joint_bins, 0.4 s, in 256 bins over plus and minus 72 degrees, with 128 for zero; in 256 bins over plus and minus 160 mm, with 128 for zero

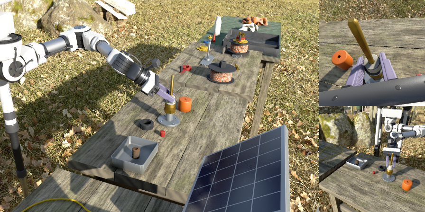R joints -65 97 89 119 137 63 -74, 849 53 109, 83 8 -55, 9 -100 -1, 31. Torso joints 519. Camera 865 -1024 612, -5 89 -45, 99 8 6

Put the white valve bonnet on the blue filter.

128 128 128 128 127 128 128 105 128
